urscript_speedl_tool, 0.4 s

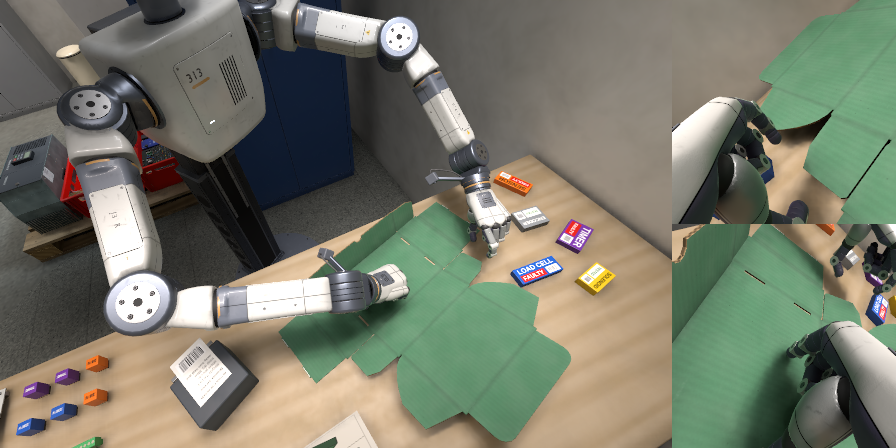R 43 709 324, 3 100 7, 83 -6 56, 68, tips 15 -11 122, 15 101 125, 6 43 75, -10 40 67, -21 39 60. L 285 677 412, 7 91 -42, -16 42 89, 39, tips 15 -10 115, 15 -84 117, 6 -44 74, -10 -40 66, -22 -39 60. Base. Camera 726, -8 79 60, 99 11 0

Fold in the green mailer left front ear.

speedl(in_tool([0.000, 0.000, 0.000, 0.00, 0.00, 0.00]), a=5) # right
rq_move(80) # right
set_thumb([0.000, 0.000, 0.000]) # right
set_index([0.000, 0.000, 0.000]) # right
set_middle([0.000, 0.000, 0.000]) # right
set_ring([0.000, 0.000, 0.000]) # right
set_little([0.000, 0.000, 0.000]) # right
speedl(in_tool([-0.002, 0.015, 0.045, 0.00, 0.00, 0.00]), a=5) # left
rq_move(152) # left
set_thumb([0.000, 0.000, 0.000]) # left
set_index([0.000, 0.000, 0.000]) # left
set_middle([0.000, 0.000, 0.000]) # left
set_ring([0.000, 0.000, 0.000]) # left
set_little([0.000, 0.000, 0.000]) # left
set_base([0.000, 0.000, 0.000])
